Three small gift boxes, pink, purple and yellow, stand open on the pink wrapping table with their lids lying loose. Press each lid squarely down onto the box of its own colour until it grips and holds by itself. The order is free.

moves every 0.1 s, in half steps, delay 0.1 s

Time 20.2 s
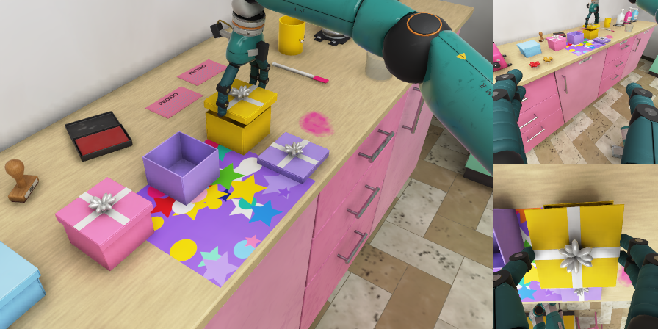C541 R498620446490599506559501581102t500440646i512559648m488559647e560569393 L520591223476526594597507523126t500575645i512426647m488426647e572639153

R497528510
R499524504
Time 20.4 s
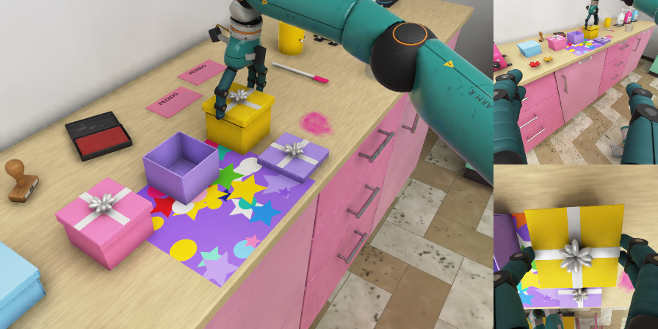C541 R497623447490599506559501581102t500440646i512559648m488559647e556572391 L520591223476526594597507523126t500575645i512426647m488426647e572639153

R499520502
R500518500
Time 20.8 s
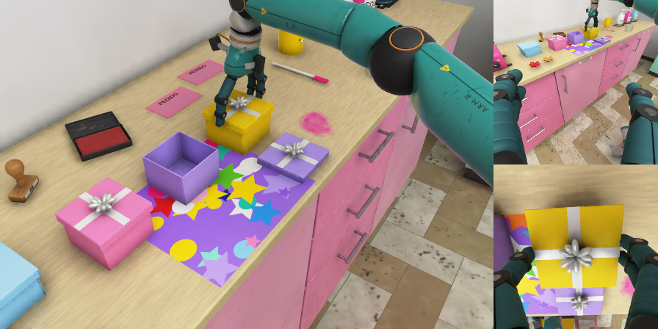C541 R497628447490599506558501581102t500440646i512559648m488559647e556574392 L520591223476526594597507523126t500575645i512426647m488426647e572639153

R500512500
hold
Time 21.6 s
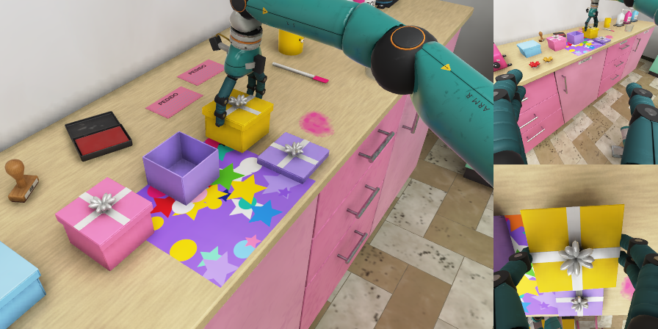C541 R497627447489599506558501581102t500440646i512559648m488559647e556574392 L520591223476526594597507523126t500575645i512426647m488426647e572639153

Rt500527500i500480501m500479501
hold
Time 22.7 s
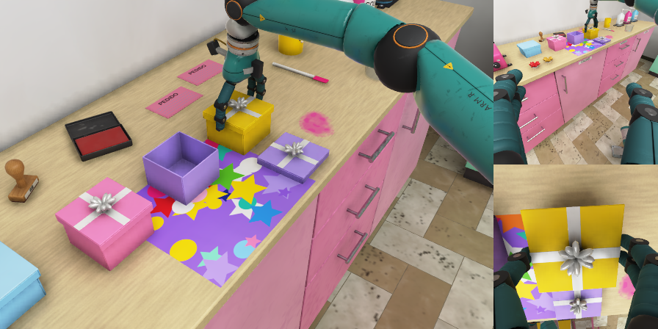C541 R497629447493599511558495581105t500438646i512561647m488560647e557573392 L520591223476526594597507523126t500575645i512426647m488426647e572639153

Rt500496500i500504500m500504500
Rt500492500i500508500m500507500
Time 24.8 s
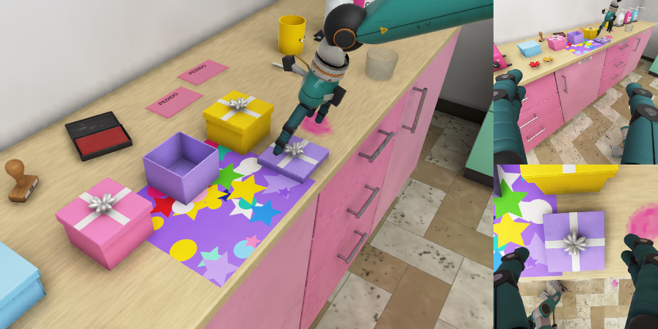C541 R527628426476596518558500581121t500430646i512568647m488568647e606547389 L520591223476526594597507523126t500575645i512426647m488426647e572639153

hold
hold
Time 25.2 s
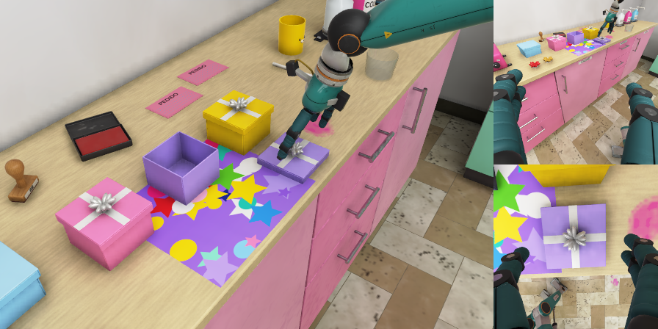C541 R528629425477596517558500581121t500430646i512568647m488568647e606547389 L520591223476526594597507523126t500575645i512426647m488426647e572639153

R491516505495500493500
R486530507492500488500
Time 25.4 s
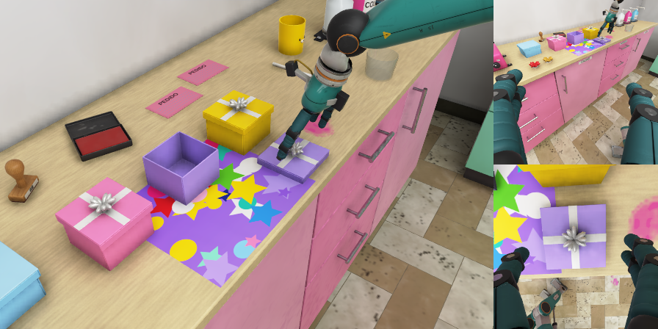C541 R528630426477596516558500581121t500430646i512568647m488568647e605548389 L520591223476526594597507523126t500575645i512426647m488426647e572639153

R485540509490500484500
R486538507491500485500
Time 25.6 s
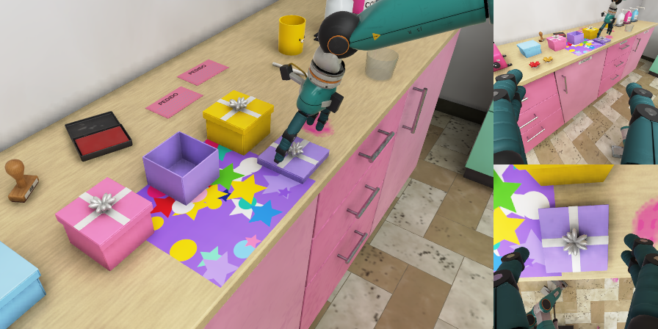C541 R526633426481597513558500581121t500430646i512568647m488568647e601549391 L520591223476526594597507523126t500575645i512426647m488426647e572639153

R492532504492500488500e466524513
R499526502
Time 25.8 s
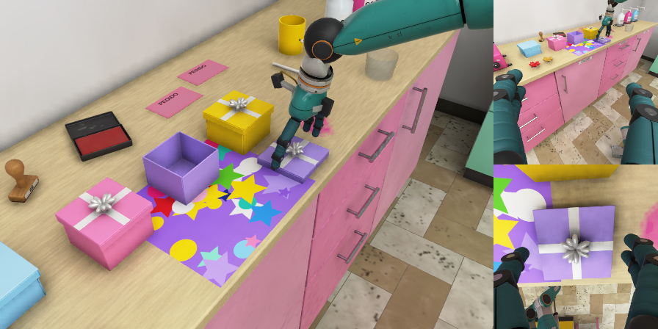C541 R525637427487599510558500581121t500430646i512568647m488568647e595552393 L520591223476526594597507523126t500575645i512426647m488426647e572639153

R500520500
R502512501500500500500
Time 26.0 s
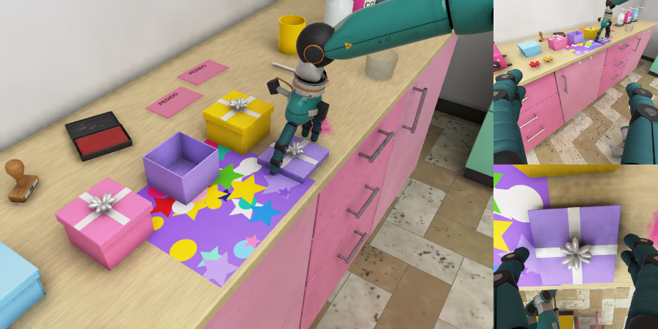C541 R525640427490599507558500581121t500430646i512568647m488568647e593554394 L520591223476526594597507523126t500575645i512426647m488426647e572639153

hold
hold
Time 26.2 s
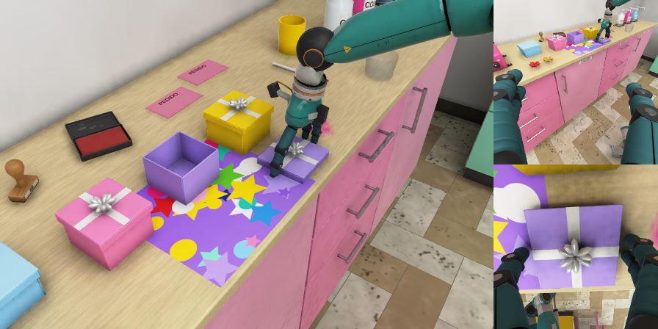C541 R525642427490599507558500581121t500430646i512568647m488568647e593554394 L520591223476526594597507523126t500575645i512426647m488426647e572639153

hold
Rt500508500i500493500m500493500
Rt500512500i500490500m500489500
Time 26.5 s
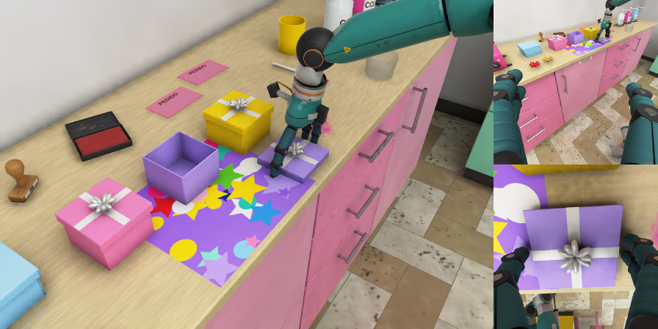C541 R525642427490599507558500581120t500430646i512568647m488568647e593554394 L520591223476526594597507523126t500575645i512426647m488426647e572639153

Ri500490499m500489499
Rt500502501i500501500m500501500
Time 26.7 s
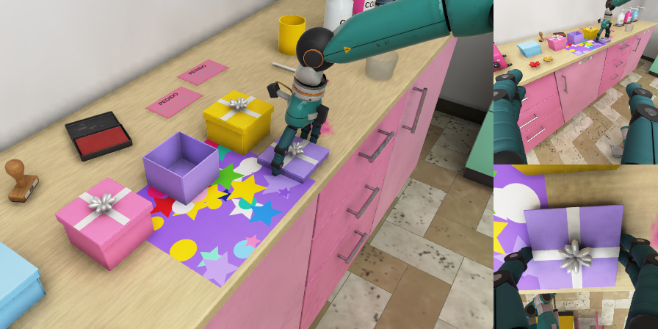C541 R525642427490599507558500581105t500438646i512561647m488561647e593554394 L520591223476526594597507523126t500575645i512426647m488426647e572639153

Rt500509503i500495502m500494502
Rt500521503i500486503m500485503
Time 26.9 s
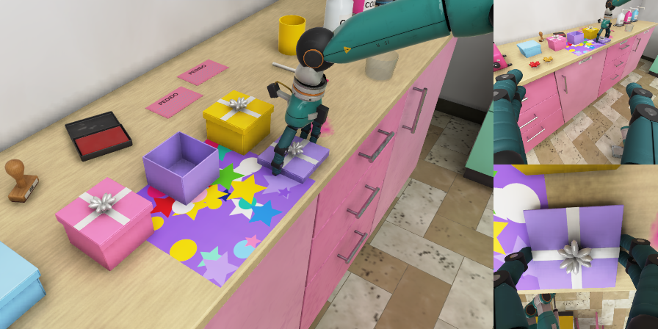C541 R525642427490599507558500581106t500438646i512562647m488561647e593554394 L520591223476526594597507523126t500575645i512426647m488426647e572639153

Rt500526501i500479502m500478502
hold
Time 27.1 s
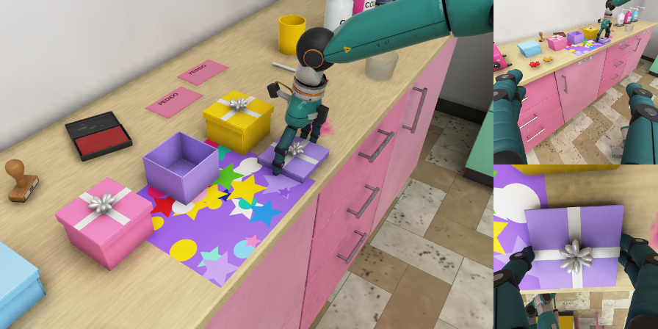C541 R525642427490599507558500581102t500441647i512560648m488560647e593554394 L520591223476526594597507523126t500575645i512426647m488426647e572639153

R497492497t500527499i500478501m500476501
R492476494
R483456486
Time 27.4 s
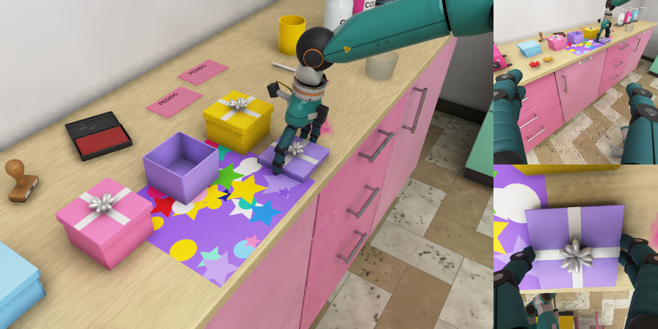C541 R524641427490599507558500581102t500441647i512560648m488560647e593554394 L520591223476526594597507523126t500575645i512426647m488426647e572639153

R472436472
R458428460
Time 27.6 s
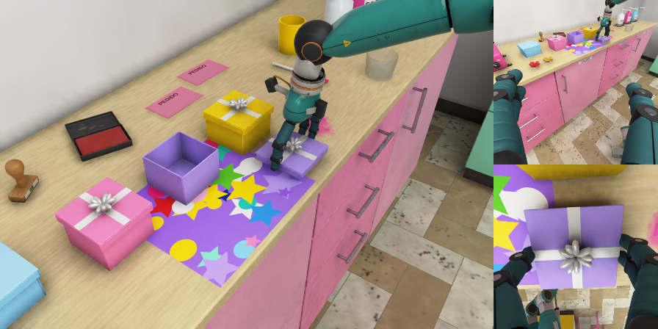C541 R523637426490599507558500581102t500441646i512559648m488559647e593553394 L520591223476526594597507523126t500575645i512426647m488426647e572639153

R444428452
R430436450
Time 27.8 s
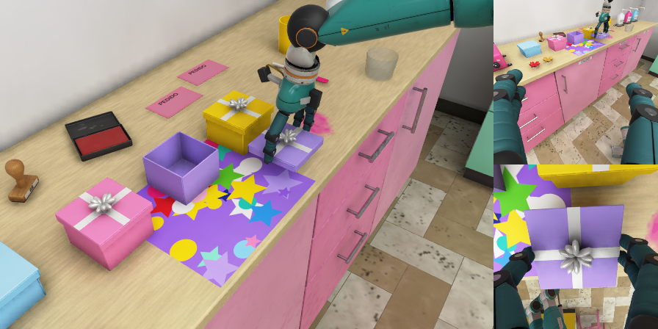C541 R519629421490599507558500581102t500440646i512559648m488559647e593552393 L520591223476526594597507523126t500575645i512426647m488426647e572639153

R419450454
R408466461
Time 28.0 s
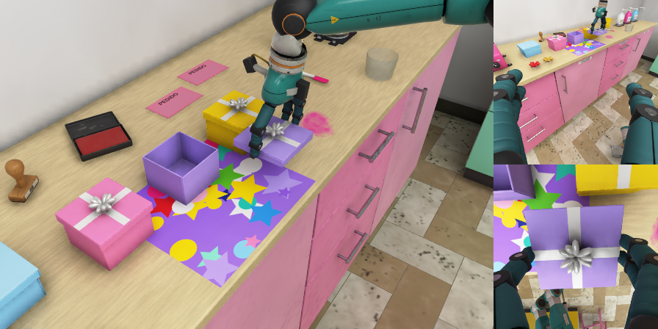C541 R511621416490599507558500581102t500440646i512559648m488559647e589553393 L520591223476526594597507523126t500575645i512426647m488426647e572639153

R399480472
R397494483
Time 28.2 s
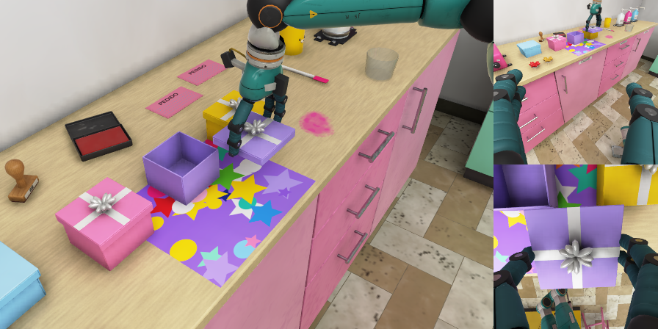C541 R502617412490599507558500581102t500440646i512559648m488559647e581556394 L520591223476526594597507523126t500575645i512426647m488426647e572639153

R400508493
R418512500
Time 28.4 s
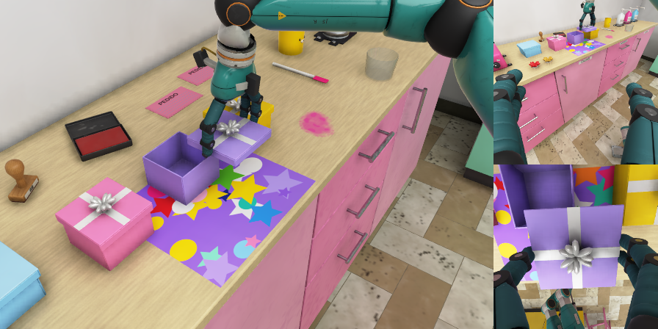C541 R490616410490599507559500581102t500440646i512559648m488559647e570562394 L520591223476526594597507523126t500575645i512426647m488426647e572639153

R442512504
R468506505502498501500
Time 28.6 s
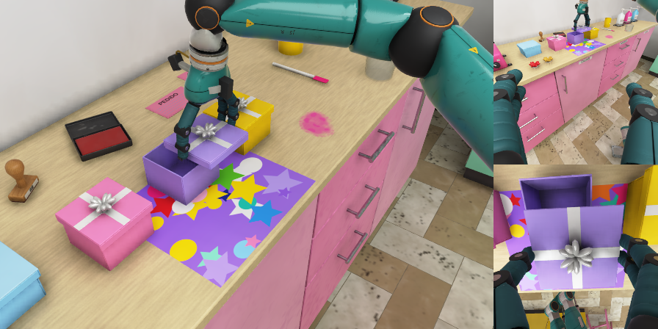C541 R481618409490599506559500581102t500440646i512559648m488559647e560568392 L520591223476526594597507523126t500575645i512426647m488426647e572639153

R487502503
R497500500
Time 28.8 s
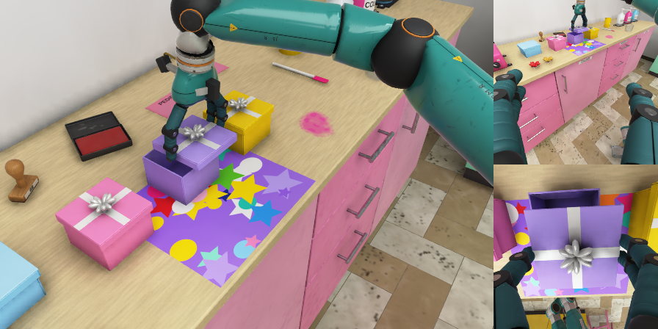C541 R477619410490599506558500581102t500440646i512559648m488559647e555571391 L520591223476526594597507523126t500575645i512426647m488426647e572639153

hold
hold
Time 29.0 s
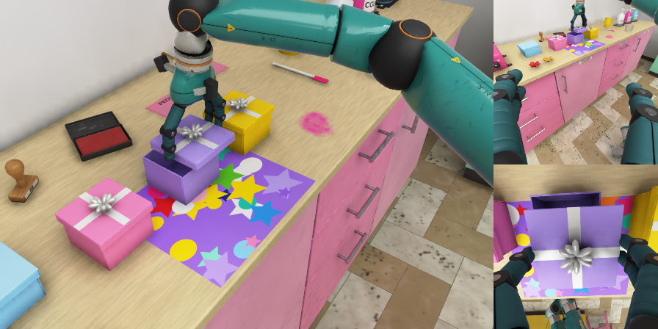C541 R477618410490599507558500581102t500440646i512559648m488559647e555571390 L520591223476526594597507523126t500575645i512426647m488426647e572639153

R485504503e484504492
R469508506e463510482
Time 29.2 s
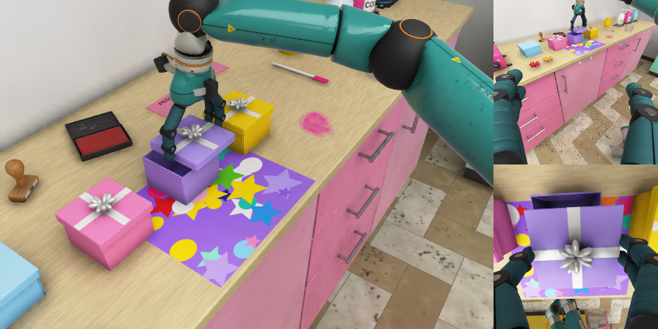C541 R477619410490599507558500581102t500440646i512559648m488559647e555571391 L520591223476526594597507523126t500575645i512426647m488426647e572639153

R466518503501502498500
R475528505
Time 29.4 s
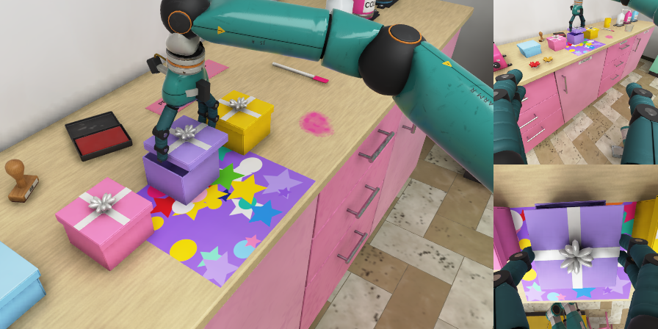C541 R473620411490599507558500581102t500440646i512559648m488559647e551572389 L520591223476526594597507523126t500575645i512426647m488426647e572639153

R487528503
R496524502
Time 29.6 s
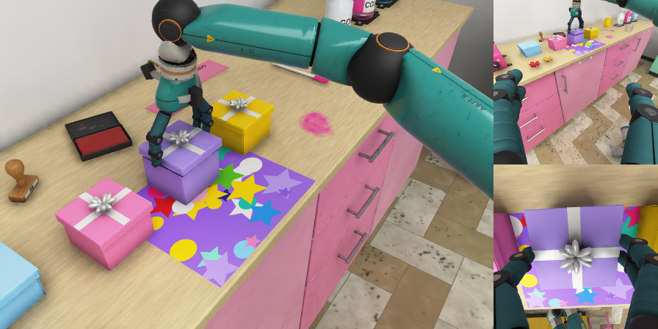C541 R470623411491599507559500581102t500440646i512559648m488559647e547574387 L520591223476526594597507523126t500575645i512426647m488426647e572639153

R500520500
R500518500
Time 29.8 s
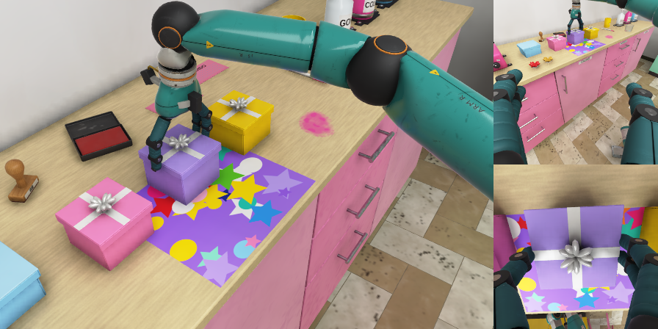C541 R470626411491599507559499581102t500440646i512559648m488559647e547575387 L520591223476526594597507523126t500575645i512426647m488426647e572639153

R500516500
R500514500
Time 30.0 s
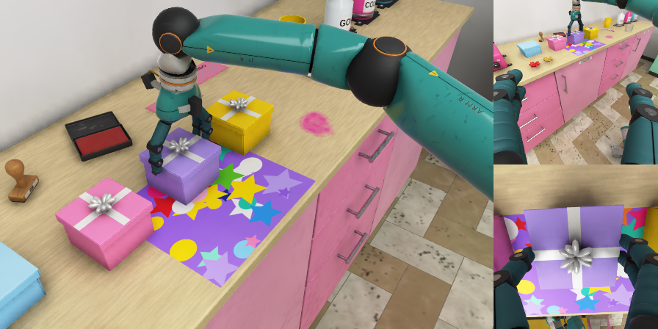C541 R470628411491599507559499581102t500440646i512559648m488559647e547575387 L520591223476526594597507523126t500575645i512426647m488426647e572639153

R500512500
R498512499
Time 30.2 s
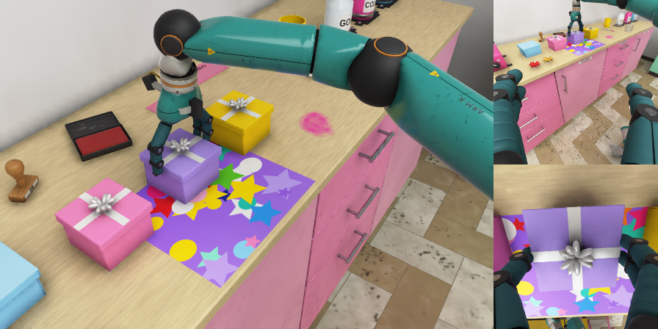C541 R470628411490599508559500581101t500441646i512559648m488559647e547576387 L520591223476526594597507523126t500575645i512426647m488426647e572639153

R500506500
R500500500
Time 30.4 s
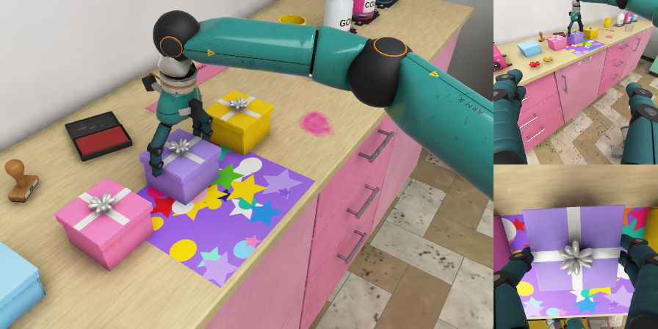C541 R470628411491599508559499581102t500440646i512559648m488559647e547576387 L520591223476526594597507523126t500575645i512426647m488426647e572639153

R500494500
R500488500499500502500
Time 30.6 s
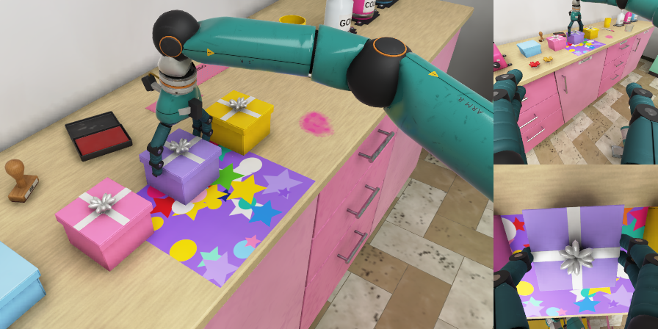C541 R470628411491599508559499581102t500440646i512559648m488559647e547576387 L520591223476526594597507523126t500575645i512426647m488426647e572639153

R500486500
R500490500
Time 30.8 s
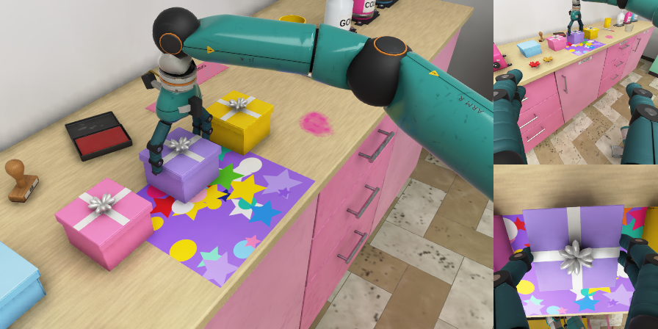C541 R470627411491599508559499581102t500440646i512559648m488559647e547575387 L520591223476526594597507523126t500575645i512426647m488426647e572639153

hold
R498498499
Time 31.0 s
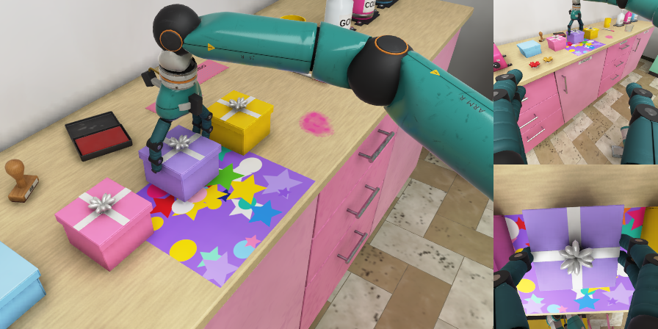C541 R470626411490599508559500581102t500440646i512559648m488559647e547575387 L520591223476526594597507523126t500575645i512426647m488426647e572639153

hold
hold
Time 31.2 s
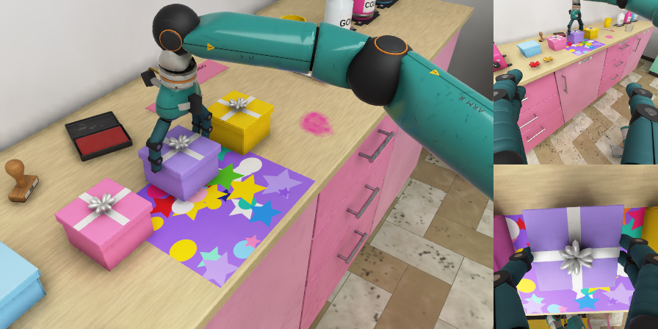C541 R470626411490599507559500581102t500440646i512559648m488559647e547575387 L520591223476526594597507523126t500575645i512426647m488426647e572639153

R500506500503500497500
R500510500505500497500
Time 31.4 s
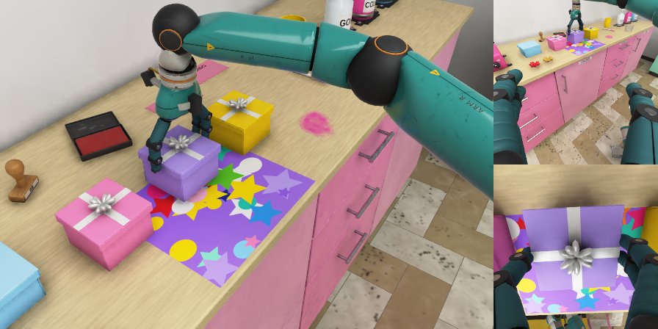C541 R470626411491599508559499581102t500440646i512559648m488559647e547575387 L520591223476526594597507523126t500575645i512426647m488426647e572639153

R500510500
R502508501501500498500t500521501i500485501m500483501
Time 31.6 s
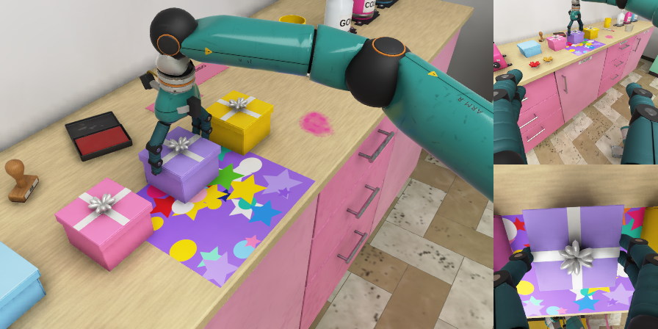C541 R470627411492599510559497581102t500440646i512559648m488559647e547575387 L520591223476526594597507523126t500575645i512426647m488426647e572639153

Rt500507501i500495501m500494501
Rt500499500i500501500m500501500
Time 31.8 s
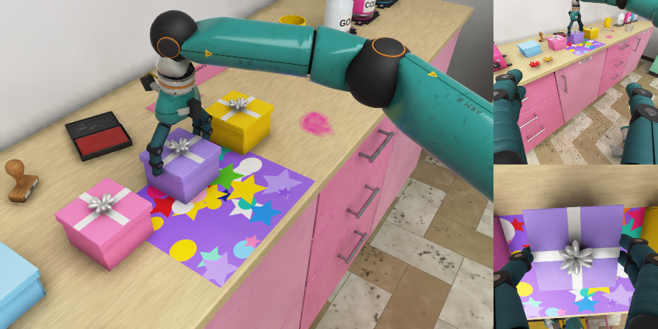C541 R470628411492599510559496581102t500440646i512560648m488559647e547576387 L520591223476526594597507523126t500575645i512426647m488426647e572639153

Rt500498500i500502500m500502500
Rt500497500i500503500m500503500
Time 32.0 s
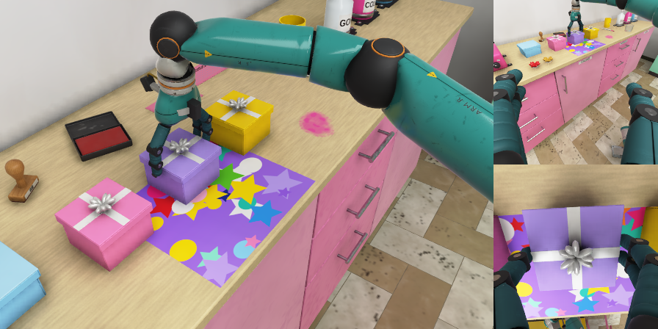C541 R470628411492599510559496581106t500438646i512561648m488561647e547576387 L520591223476526594597507523126t500575645i512426647m488426647e572639153

Rt500497500i500504500m500504500
Rt500493500i500507500m500507500
Ri500505500m500505500
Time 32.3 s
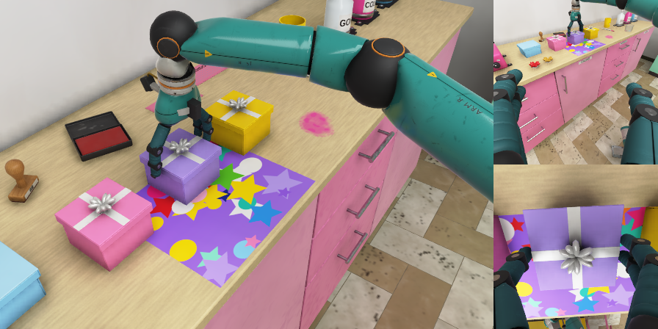C541 R470628411492599510559496581111t500435646i512564647m488564647e547576387 L520591223476526594597507523126t500575645i512426647m488426647e572639153

hold
Ri500500499
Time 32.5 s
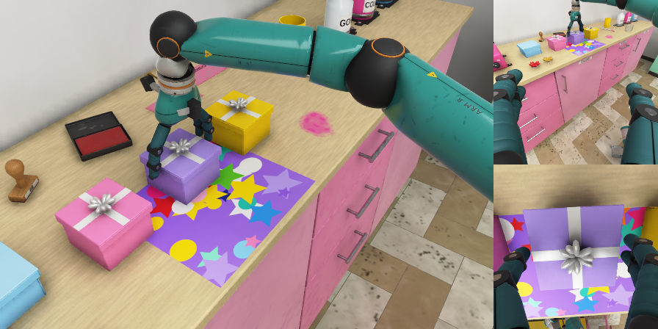C541 R470628411492599510559496581120t500431646i512568647m488568647e547576387 L520591223476526594597507523126t500575645i512426647m488426647e572639153

R500498500
R498484499
R500468500
